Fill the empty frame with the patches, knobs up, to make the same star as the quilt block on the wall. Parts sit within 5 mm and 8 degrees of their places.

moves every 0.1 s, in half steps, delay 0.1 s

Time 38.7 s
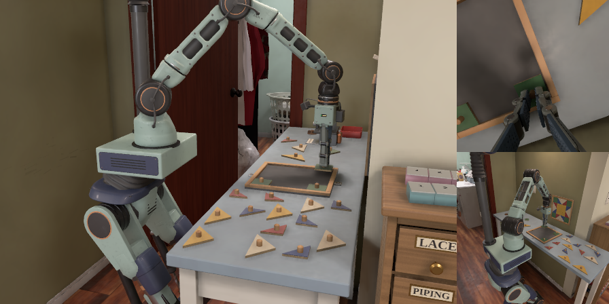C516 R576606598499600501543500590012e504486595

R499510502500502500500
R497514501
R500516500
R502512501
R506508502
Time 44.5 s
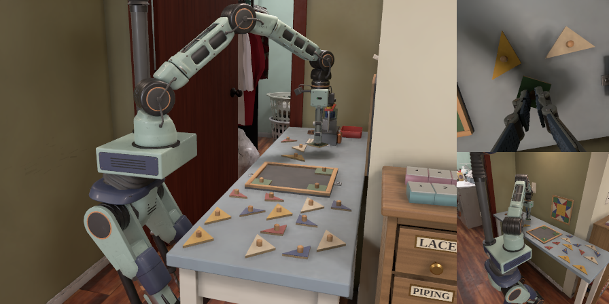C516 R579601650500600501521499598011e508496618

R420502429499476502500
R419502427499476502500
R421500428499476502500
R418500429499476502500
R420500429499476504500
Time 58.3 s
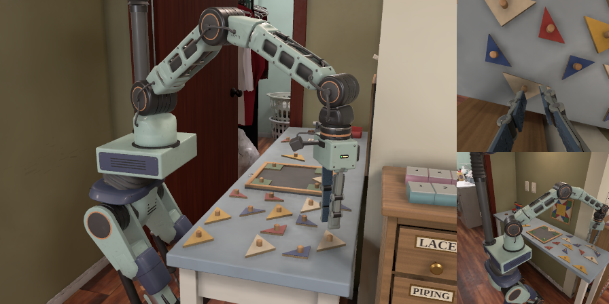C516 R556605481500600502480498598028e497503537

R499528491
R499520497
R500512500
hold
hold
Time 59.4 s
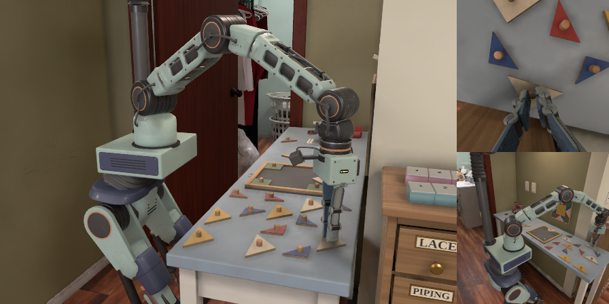C516 R555611478500600501480499598012e498506534

hold
R500498500
R500486500
R499472502
R499462515500504500500
R500462532499510502500
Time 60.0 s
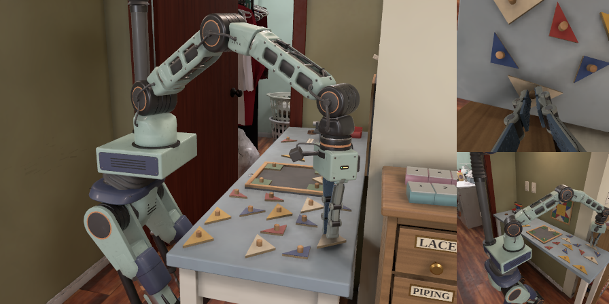C516 R555608478500600501480499598011e497505535

R503466554499518502500
R503476573500524500500
R504488592500530500500
R504496602502534501500
R504500609502536501500
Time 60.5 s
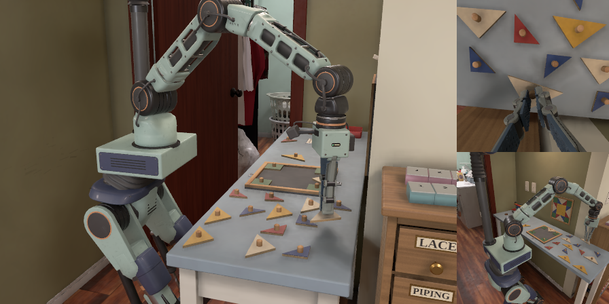C516 R556601494500600500499500600011e495493546

R504500609502536501500
R505498607502536501500
R505500607502536501500
R505500607500536500500
R504500609500536500500
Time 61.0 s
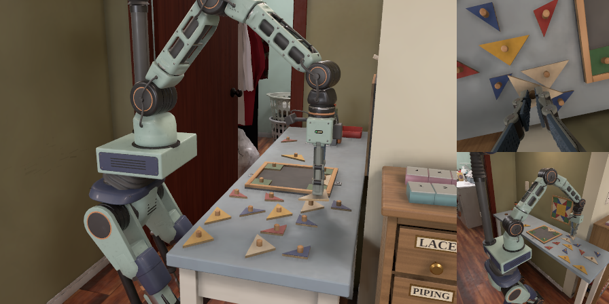C516 R556601524500600500532500595011e494483563

R504500609502536501500
R504500609502538501500e497484560
R504500609502536501500
R504500609500536500500
R503500606502536501500
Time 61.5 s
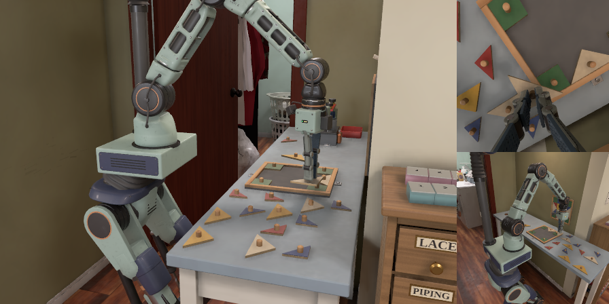C516 R557601553500600500562500579011e492477579

R503500606502536501500
R504500609502536501500
R504500609500536500500
R504500609500538500500
R505500607502536501500
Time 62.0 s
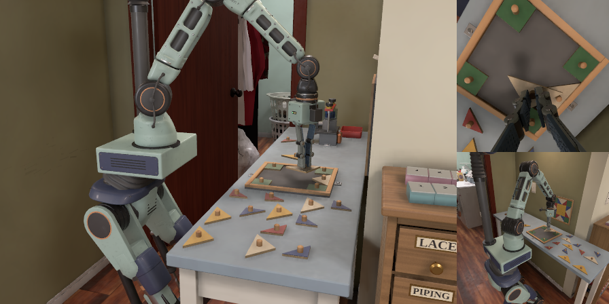C516 R557601582500600500584500553011e490475593

R505502594502532501500
R504504577500526500500
R501510555501520498500
R500516534503512499500
R501520515502506501500
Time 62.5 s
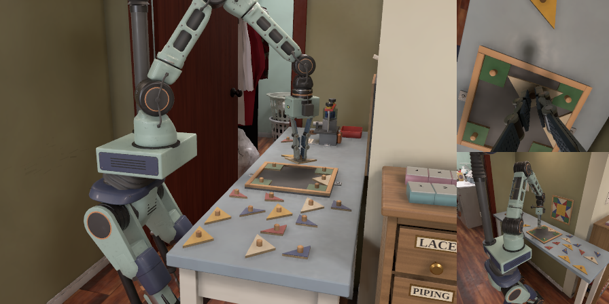C516 R557602605500600499596501529011e489476603

R501520504
R499514502
hold
hold
R503506499
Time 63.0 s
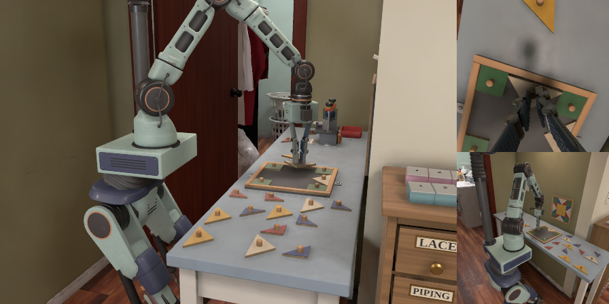C516 R557606607499600500597501526011e492478605

R503512499
R503516499
R500516500
R499512502
R499508502
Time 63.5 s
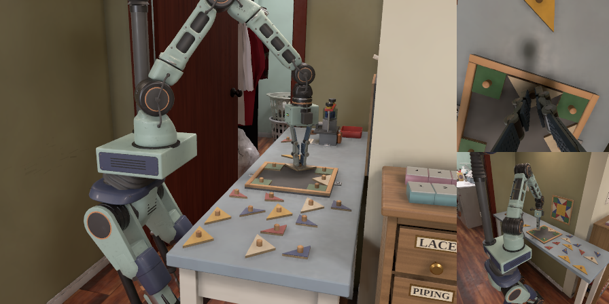C516 R558609607499600500597501526011e494479605

hold
hold
R501500503500500500516
hold
R500500500
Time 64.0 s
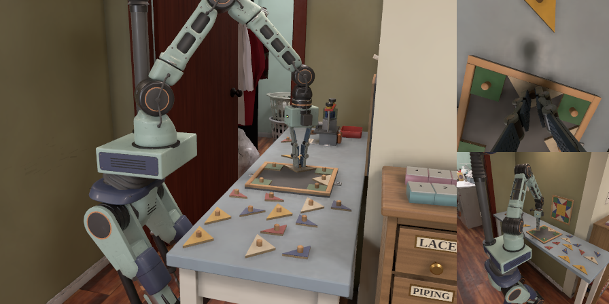C516 R558610607499600500597501526014e494479605

hold
R501498498
R500486500
R499472497
R494468485
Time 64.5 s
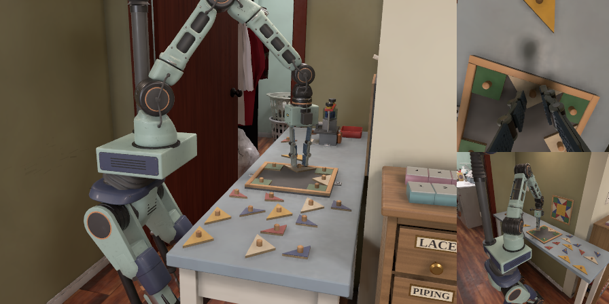C516 R558608607499600500596501526028e493479605

R490474467
R481484443500502500500
R475494422500504500500
R468498405
R467500396500504500500
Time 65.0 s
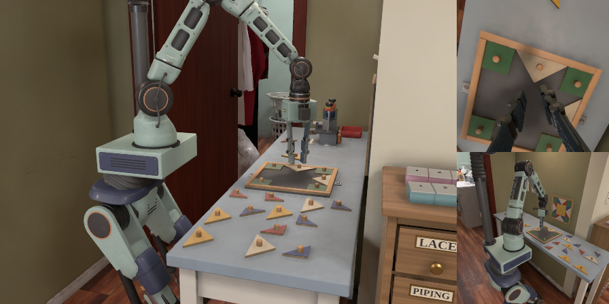C516 R553603593500600500597500525028e488475600

R465500394500504500500
R465500394500504500500
R464500391
R464500393499504502500
R464500393
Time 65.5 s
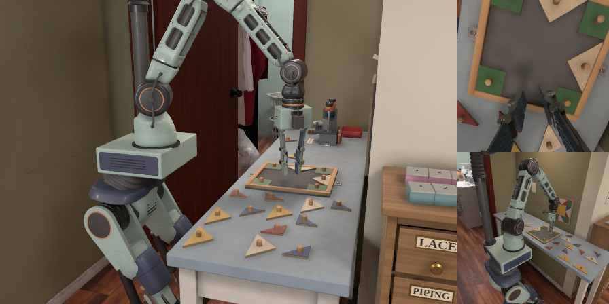C516 R544603565500600501598500522028e485472589

R465500394498504499500
R467500395498504499500
R465500394
R465502396499502502500
R464500393499504502500
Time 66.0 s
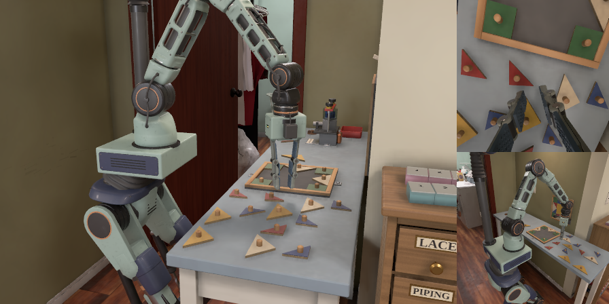C516 R536603536500600501598500519028e485473578

R465500394498504499500
R465500394498504499500
R465500396
R465500394500504500500
R465500396
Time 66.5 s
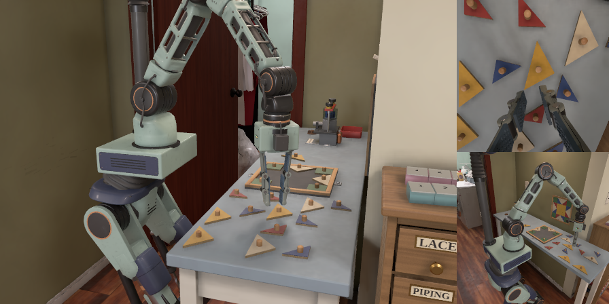C516 R527603507500600501599500516028e487478564

R465500396498504499500
R467500401
R469502408497502501500
R474510424497502501500
R481520443498502499500
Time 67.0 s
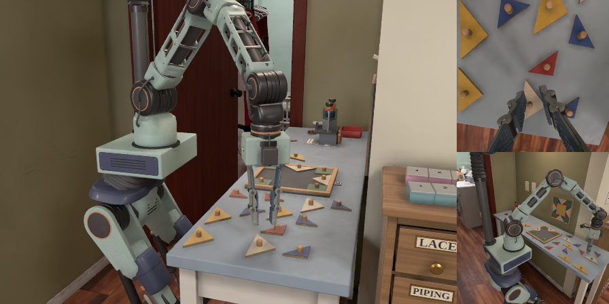C516 R518603480500600501599500513028e488485549

R488526465
R494528479500502500500
R499526491
R499522497
R500512500
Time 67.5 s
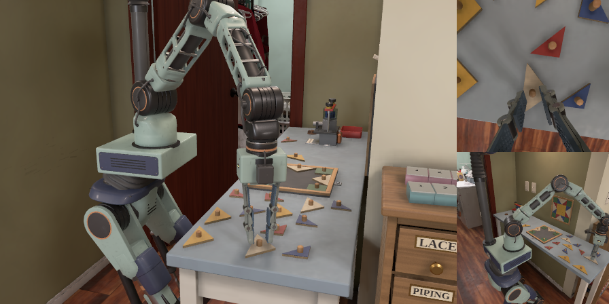C516 R516610473500600501599500511028e489492541

R500504500
hold
hold
R500498500500500500472
hold
R500500500
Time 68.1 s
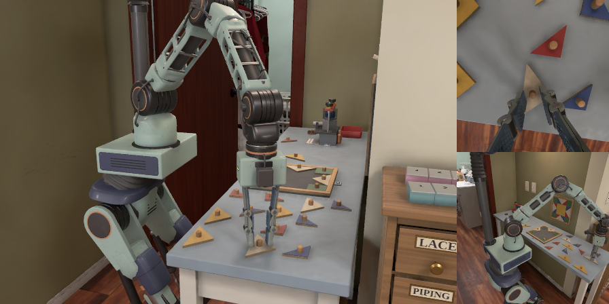C516 R516611473500600501599500511025e489492540

hold
hold
hold
R500498500
R500486500
R499474502
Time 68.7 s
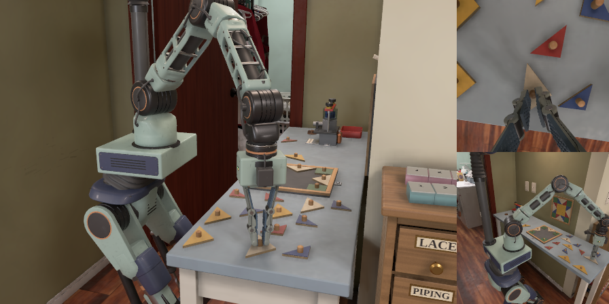C516 R516611473500600501599500511012e489492541

R503464511500494500500
R506462521500490500500
R513466538500482500500
R519474552500474500500
R521488566499468502500
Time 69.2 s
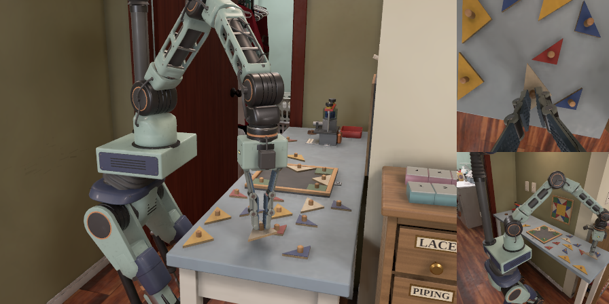C516 R518602478500600501598500519012e487487546

R522496573502464501500
R524500575502464501500
R526500576502464501500
R525500578502464501500
R523500577502462501500
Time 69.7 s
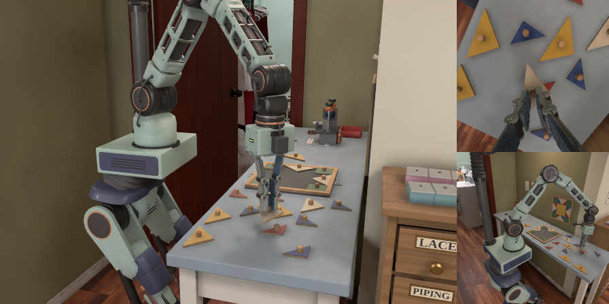C516 R523601497500600501587500549012e484479556

R524500575500462500500
R526500576500464500500
R525500578502464501500
R525500578502464501500
R524500575502462501500
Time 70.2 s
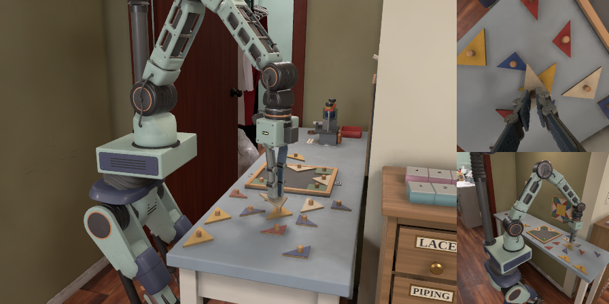C516 R529601518499600501565500576012e482475565

R524502575502462501500
R524500575500464500500
R525500578501464498500
R525500578503464499500
R524500575502462501500
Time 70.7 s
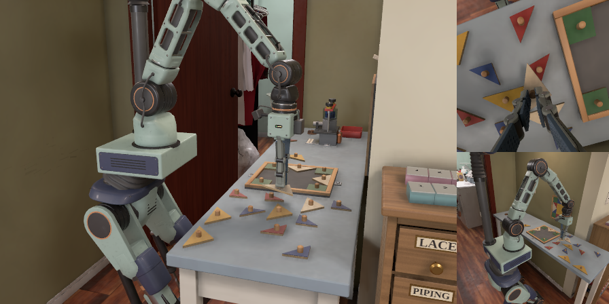C516 R536601539499600500534500594012e480472572

R526500576502462501500
R524500575500464500500
R520502568500468500500
R517502556503474499500
R513508538503482499500
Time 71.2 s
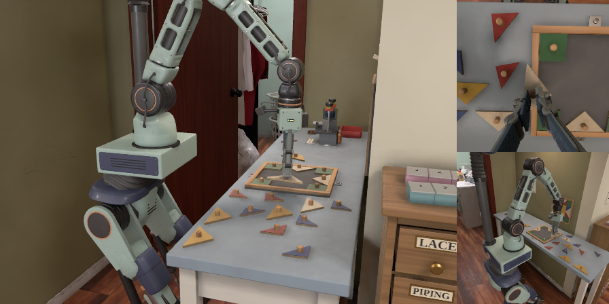C516 R541601559499600500501500600012e480471577

R507516523500488500500
R505520510
R501520503
R500512500
R500504500
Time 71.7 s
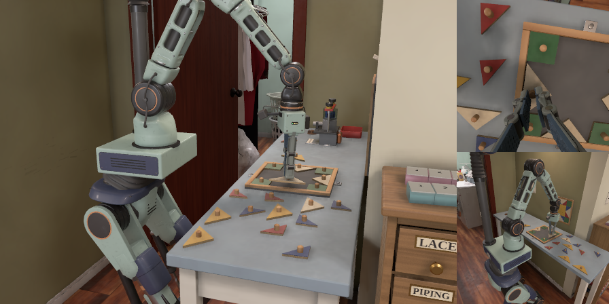C516 R543605565499600500491499600012e483472578

hold
hold
R501506498
R501512498
R501516498
R500516500
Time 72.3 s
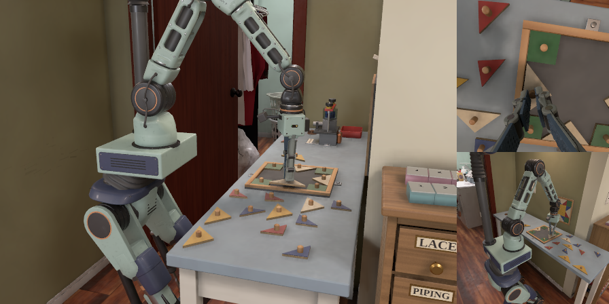C516 R543607564499600501491499600012e485473578

R500512500
R499508497
hold
hold
hold
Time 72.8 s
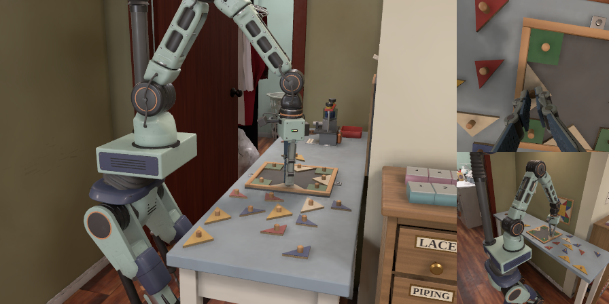C516 R543609564499600500491499600012e486474577

hold
R500502500500500500516
hold
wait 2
R500496500
R500484500
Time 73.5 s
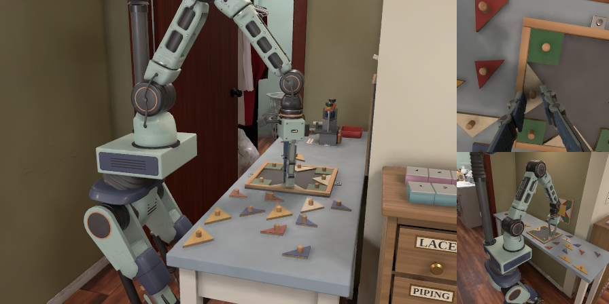C516 R543609564499600500491499600028e486474577

R501472498500502500500
R506470483500506500500
R512474464500512500500
R519486437500522500500
R524496415500530500500
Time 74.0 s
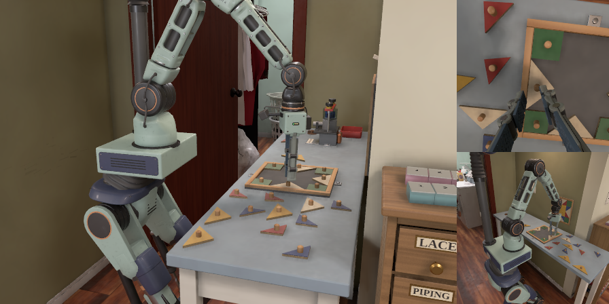C516 R544603560499600500496500600028e484473577

R529500404500534500500
R530502402500534500500
R525510418498528499500
R519520435498522499500
R513526460499514497500
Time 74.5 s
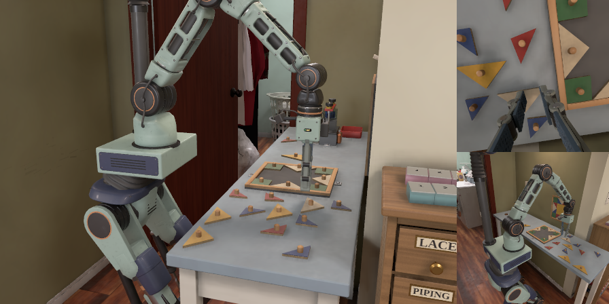C516 R552604537499600501524499597028e491479568

R507528477499508497500e521518492
R503526490
R501522498
hold
hold
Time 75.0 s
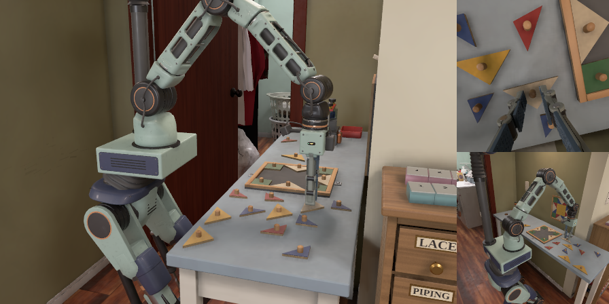C516 R554611531500600501532499595028e497484565

hold
R500500500500500500472
hold
hold
hold
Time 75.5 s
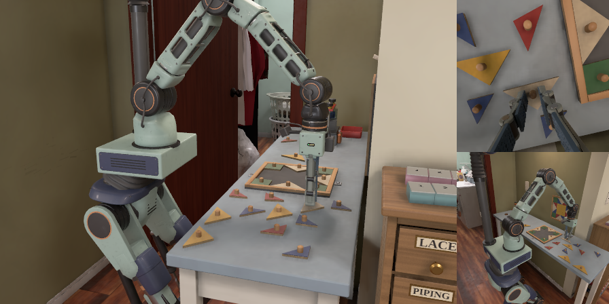C516 R554611531500600501532500595018e497484565

hold
hold
R500494500
R500480500
R498468508
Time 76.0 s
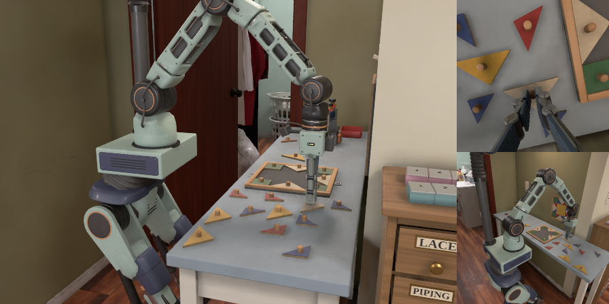C516 R554610531500600501532500595011e496484565

R494462519
R486464537
R479470556
R471480575
R467492588
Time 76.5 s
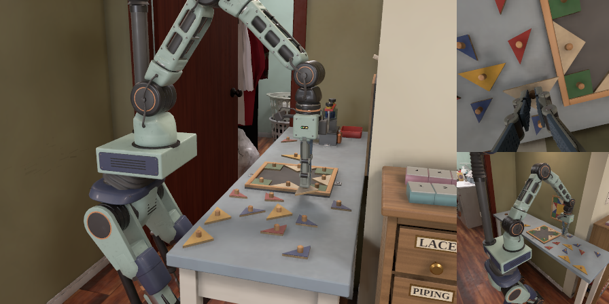C516 R550601540500600500531500595011e490477571

R465498594
R464500596
R464500598
R463500599
R464500598
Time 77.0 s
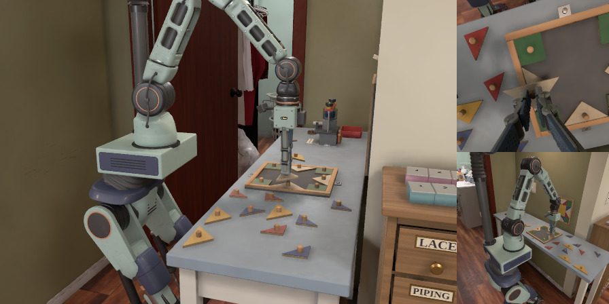C516 R540600565500600500531500595011e479470582

R464500598
R466500590
R470502579
R476508560
R485514539
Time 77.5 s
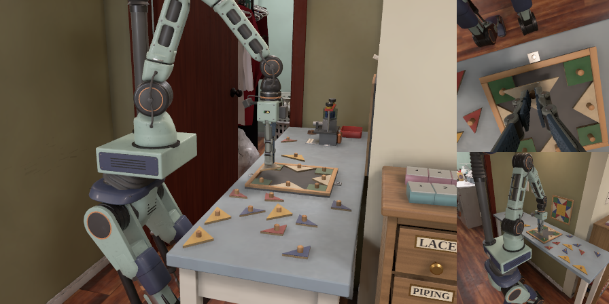C516 R530601589500600499531501595011e471467589

R493518521
R498520508
R499518502
hold
hold
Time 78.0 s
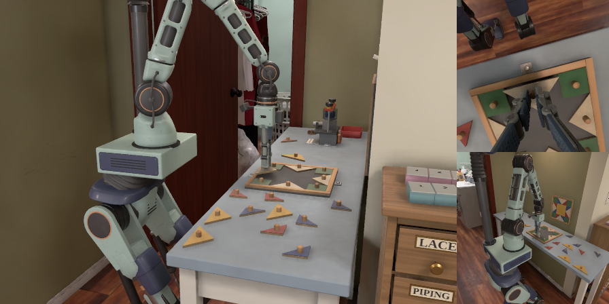C516 R529605593500600500531500595011e473467591

hold
R499504497
R501512498
R500516500
R500516500
R497512501
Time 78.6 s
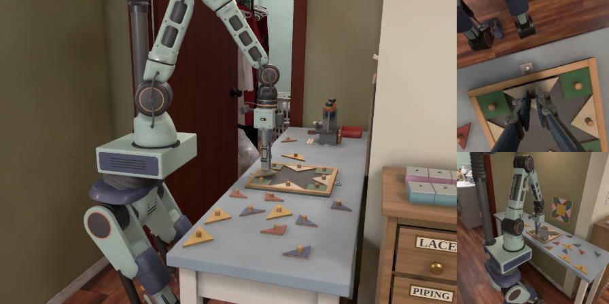C516 R529607593499600500531500595011e475468591

R497508501
hold
hold
R500500500500500500516
hold
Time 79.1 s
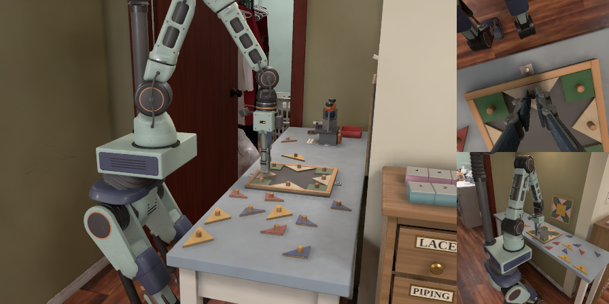C516 R528609593500600500531500595011e476468591

hold
hold
R500498500
R500486500
R498472499
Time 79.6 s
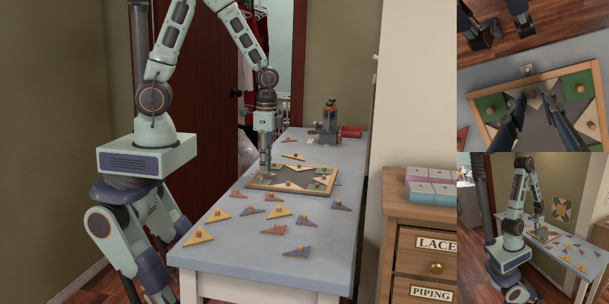C516 R528609593500600500531500595028e476468591

R493468489500504500500
R485474474500510500500
R475486456499516502500
R464496442500522500500
R458500429500526500500
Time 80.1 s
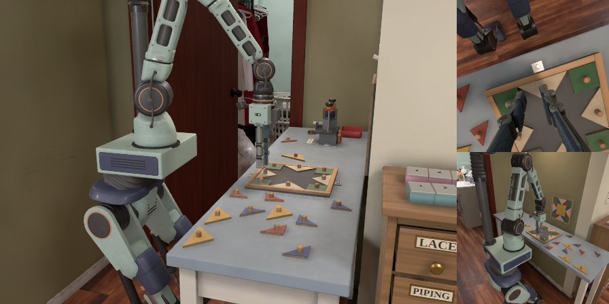C516 R524603586499600500540500592028e468466589

R452500421500528500500
R453500419499530502500
R452500421499530502500
R454500424499528502500
R456502429497526501500
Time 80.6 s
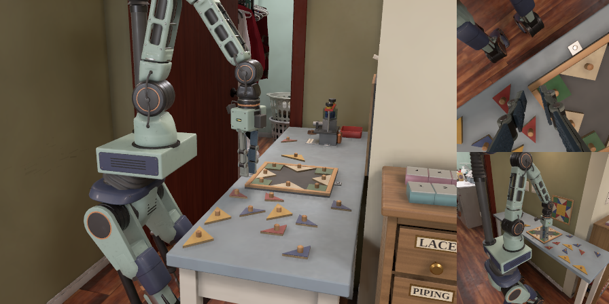C516 R512603565500600501563499578028e462464585

R464510442497522501500
R475520456497516501500
R484526472499510502500
R490528484500506500500
R496526492498502499500
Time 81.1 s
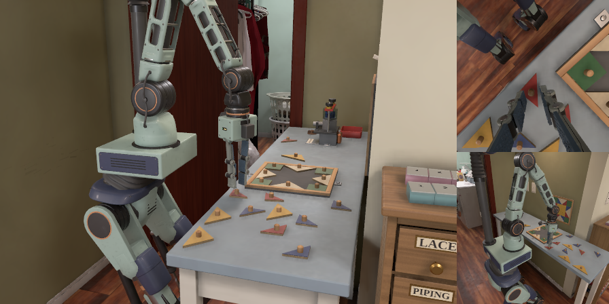C516 R505607553499600501574500567028e463465581

R499520497
R502512501
hold
R500500500
hold
R500500500500500500472
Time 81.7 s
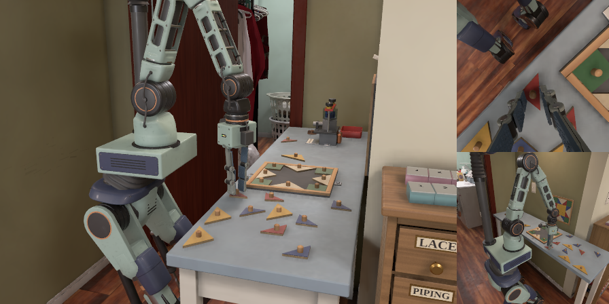C516 R505611552499600500575500567028e467466580

hold
hold
hold
hold
hold
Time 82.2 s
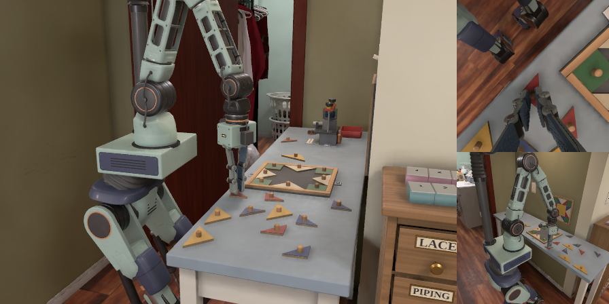C516 R505611552499600500575500567012e467466580

R500498500
R500486500
R502474501
R506464506500496500500
R513462511500490500500
R523466518500482500500
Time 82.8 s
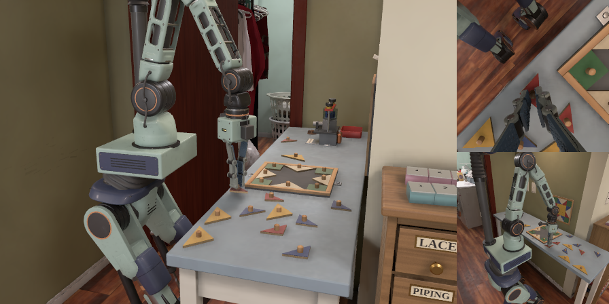C516 R505606553500600500574500567011e463465582

R535474528502476501500
R543488535502470501500
R549498537500464500500
R551500538500464500500
R550500540500464500500
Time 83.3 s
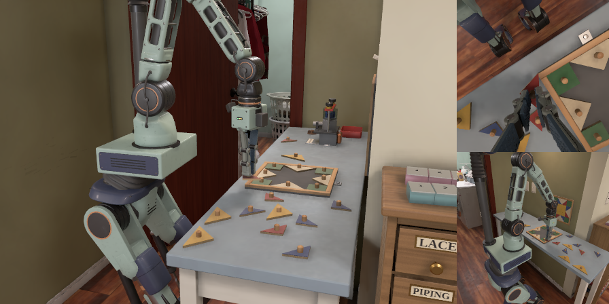C516 R515600560499600500555501583011e462464584

R550500540501464498500
R550500540501464498500
R550500540502464501500
R553500538502464501500
R551500538501464498500
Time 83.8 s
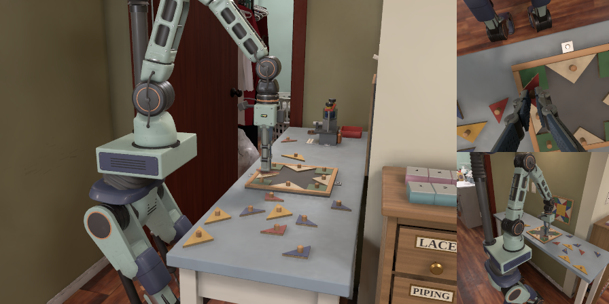C516 R528600571499600500524500597011e470466585

R550500540501464498500
R550500540501464498500
R552500540500464500500
R550500540500464500500
R551500538501464498500
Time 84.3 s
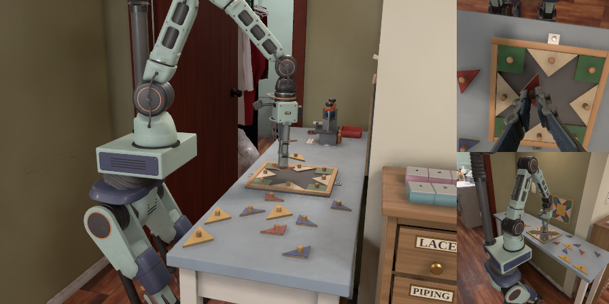C516 R542600582499600500490500600011e479470586

R551500538501464498500
R550500540501464498500
R552502540500462500500
R549502537500464500500
R544502533501468498500
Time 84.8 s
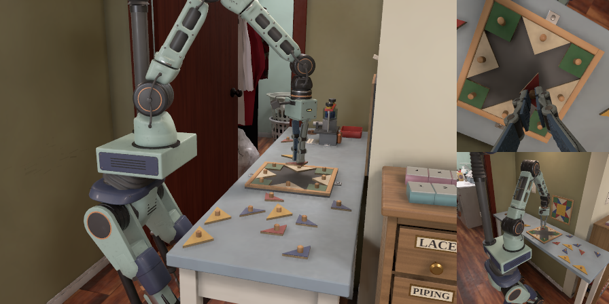C516 R556600593499600500457500590011e489474588

R535504528501474498500
R525510521501482498500
R517516512500490500500
R509520505
R502520501501498498500
